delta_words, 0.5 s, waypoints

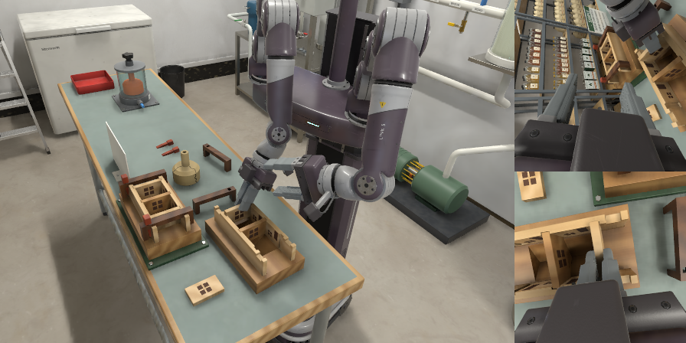R -17 681 800, -40 88 -28, -57 0 82, 11. L 59 506 688, -78 35 51, 33 93 -13, 62. Base. Camera 782, 2 58 81, 100 -3 0

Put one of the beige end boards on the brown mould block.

R down 13 close 11 B500500500
